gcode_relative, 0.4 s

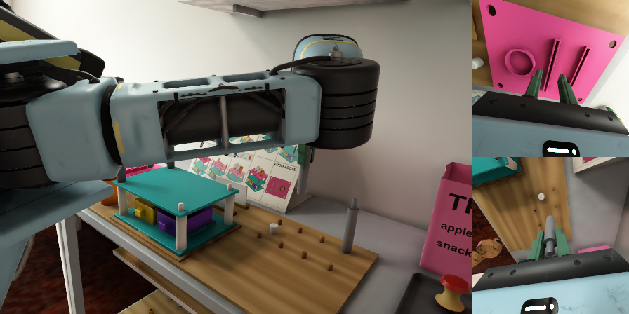R 576 -328 214, 1 -1 -100, 100 -2 1, 21. L 560 239 74, 0 0 -100, 2 100 0, 32. Base. Camera -61 -621 417, 76 58 -29, 62 -78 5

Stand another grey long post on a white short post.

T1 G91 G1 X-49.6 Y99.2 Z12.0 A0.2 B0.2 C0.0 S11.9
